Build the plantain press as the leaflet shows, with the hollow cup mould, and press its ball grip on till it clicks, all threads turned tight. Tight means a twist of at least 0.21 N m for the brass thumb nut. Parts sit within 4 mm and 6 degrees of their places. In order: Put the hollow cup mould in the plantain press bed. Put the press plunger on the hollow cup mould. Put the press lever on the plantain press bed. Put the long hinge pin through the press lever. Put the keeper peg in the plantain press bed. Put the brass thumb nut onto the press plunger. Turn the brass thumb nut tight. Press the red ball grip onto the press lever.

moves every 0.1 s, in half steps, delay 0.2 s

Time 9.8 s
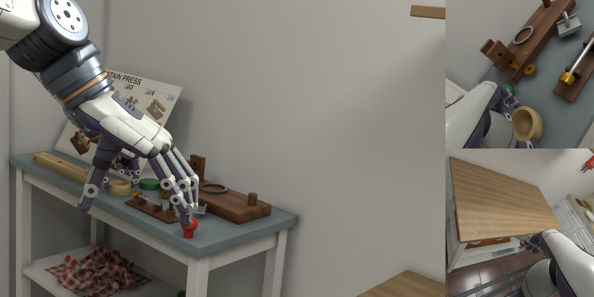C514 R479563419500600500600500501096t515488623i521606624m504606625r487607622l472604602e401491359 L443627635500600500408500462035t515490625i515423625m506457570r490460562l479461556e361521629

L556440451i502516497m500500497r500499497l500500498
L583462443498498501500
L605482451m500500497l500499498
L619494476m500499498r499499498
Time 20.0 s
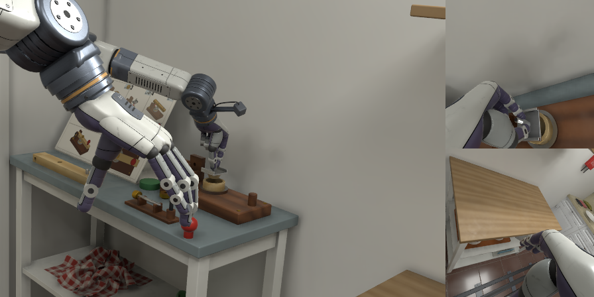C514 R479563419500600500600500501096t515488623i521606624m504606625r487607622l472604602e401491359 L504608634500600500461500408001t515465624i516444625m507455563r490457556l478458551e413539619

L500512500
L500512500
L500510500
L500510500
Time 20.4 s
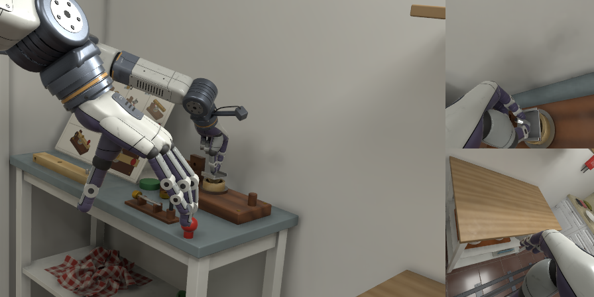C514 R479563419500600500600500501096t515488623i521606624m504606625r487607622l472604602e401491359 L505611634500600500463500407001t515465624i516444625m507455563r490457556l478458551e415540618

L500510500
L499508498
L499504498
hold
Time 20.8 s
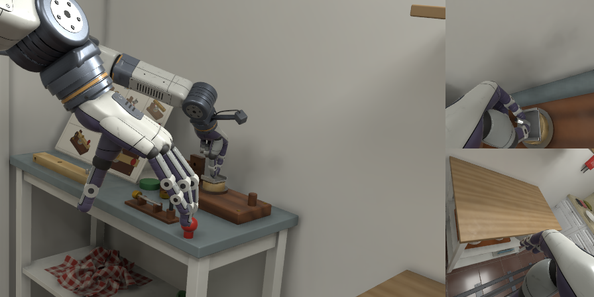C514 R479563419500600500600500501096t515488623i521606624m504606625r487607622l472604602e401491359 L505613634500600500463500407001t515465624i516444625m507455563r490457556l478458551e415541617

L500500500
hold
Lt501494498i501506498
L500498500t500499500i500500501
Lt500502500i500498500
L500496500t500504500i499496500
L500488500t500511500i499488499m500500502r500501502l500501501
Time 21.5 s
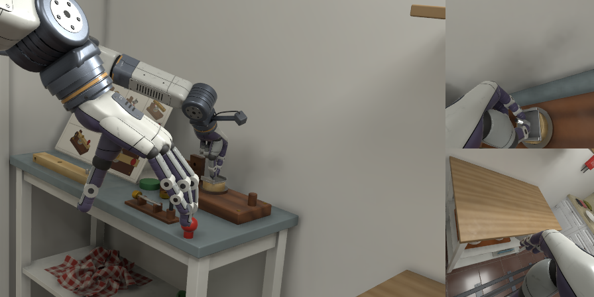C514 R479563419500600500600500501096t515488623i521606624m504606625r487607622l472604602e401491359 L504613634500600500463500407002t515466624i516443626m507455563r490457556l478458551e415541617

L500474500t500514500i499483499m500501505r501503503l501503503e498484504
L500464500t500510500i499487500m500501504r500501505l501502505
L500460500m500501507r500501503
L498470501m500500506r500500502l500500502
